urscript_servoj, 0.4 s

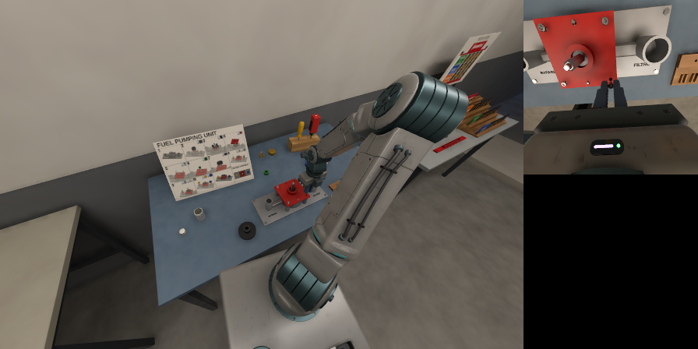R joints 63 31 35 126 -33 32 -12, 392 -216 109, 0 0 -100, 17 -99 0, 10. Torso joints 600. Base. Camera -2 127 759, 63 -19 -75, -29 -96 0
servoj([1.0942, 0.5333, 0.6115, 2.2066, -0.5811, 0.5612, -0.2119])
rq_move(232)
set_torso([0.600])
set_base([0.000, 0.000, 0.0000])

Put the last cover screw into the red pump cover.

servoj([1.0707, 0.5539, 0.5822, 2.2127, -0.6072, 0.5329, -0.1900])
rq_move(255)
